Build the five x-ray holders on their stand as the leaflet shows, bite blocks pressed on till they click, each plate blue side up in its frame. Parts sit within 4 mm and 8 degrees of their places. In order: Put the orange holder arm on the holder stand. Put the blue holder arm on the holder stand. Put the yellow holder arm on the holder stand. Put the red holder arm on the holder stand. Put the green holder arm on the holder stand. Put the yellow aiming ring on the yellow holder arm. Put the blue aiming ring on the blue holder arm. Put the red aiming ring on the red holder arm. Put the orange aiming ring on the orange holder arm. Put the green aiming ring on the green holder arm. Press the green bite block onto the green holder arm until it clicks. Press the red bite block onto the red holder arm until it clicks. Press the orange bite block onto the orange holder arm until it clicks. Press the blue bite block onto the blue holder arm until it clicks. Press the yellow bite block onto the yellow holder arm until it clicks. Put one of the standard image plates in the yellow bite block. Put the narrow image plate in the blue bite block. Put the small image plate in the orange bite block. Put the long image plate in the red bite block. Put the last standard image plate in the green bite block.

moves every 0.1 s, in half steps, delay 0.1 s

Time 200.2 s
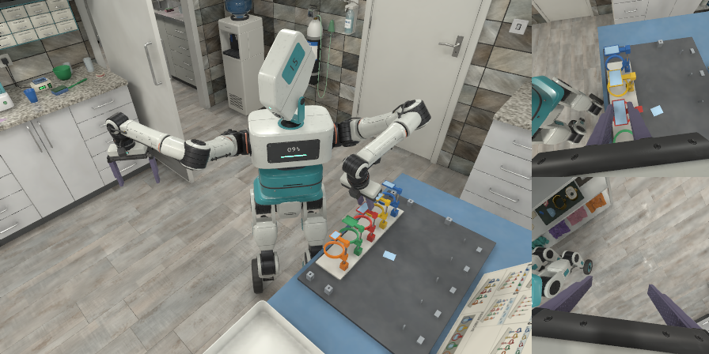C540 R372712506500600500400500491128e440660478 L586723480531591528571497430032e621648509

L528476470500496500500
L546486447500492500500
L560500430502488500500
L566514423502484500500
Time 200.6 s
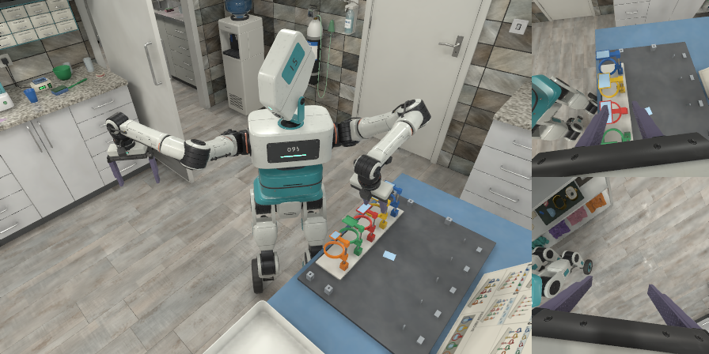C540 R371712506500600500400500491128e440660478 L594720471529591530575498433055e621649509

L563528425500484500500
L551548440500486500500
L537570458500486500500
L521592474500486500500e500538475
